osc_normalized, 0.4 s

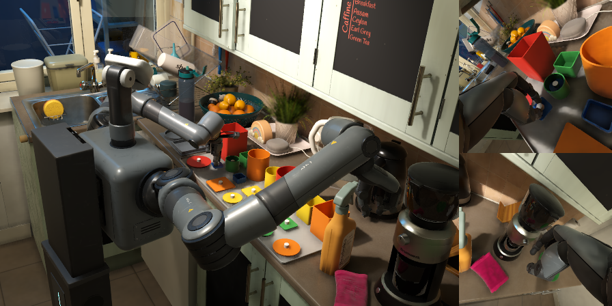R 402 -551 1215, 0 0 -100, 82 -57 0, 8, tips 17 29 123, 25 63 125, 6 44 75, -13 41 66. L 525 229 966, 1 -1 -100, -61 -79 0, 0, tips 15 -34 123, 24 -58 125, 6 -44 68, -13 -41 59. Base. Camera -444 -1088 1826, 55 70 -45, 80 -60 4

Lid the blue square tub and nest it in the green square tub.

[0.000, 0.000, 0.000, 0.000, 0.000, 0.000, 0.84, 0.000, 0.000, 0.000, 0.000, 0.000, 0.000, 0.000, 0.000, 0.000, 0.000, 0.000, 0.000, 0.044, -0.130, 0.208, -0.001, -0.001, 0.028, 1.00, 0.000, 0.037, 0.013, 0.000, -0.038, 0.013, 0.000, 0.000, -0.009, 0.000, 0.000, 0.000, 0.000, 0.000, 0.000]
